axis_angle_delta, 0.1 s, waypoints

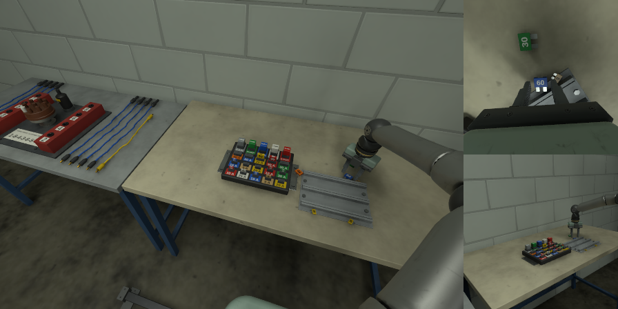R 669 -134 26, 0 0 -100, -55 -83 0, 41. Base. Camera 10 173 688, 67 20 -71, 28 -96 0

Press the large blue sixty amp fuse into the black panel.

position: 0.0 0.0 -0.5; rotation: -0.47 -0.49 0.73 0.8
base: 0.0 0.0 0.0
